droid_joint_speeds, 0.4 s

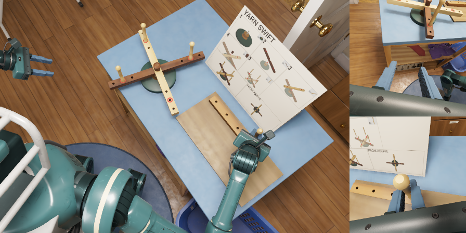R joints -31 57 48 110 -125 63 14, 407 -596 130, 69 -24 -68, -33 -94 0, 13. L joints 25 63 -17 119 -88 66 -25, 447 218 157, 37 -65 -67, -87 -49 -1, 45. Torso joints 307. Base. Camera 68 -382 1074, 32 9 -94, 27 -96 0

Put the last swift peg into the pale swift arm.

[-0.01, -0.01, -0.01, 0.09, 0.08, 0.00, -0.08, 1.00, 0.00, 0.00, 0.00, 0.00, 0.00, 0.00, 0.00, 0.59, 0.000, 0.000, 0.000, 0.000]
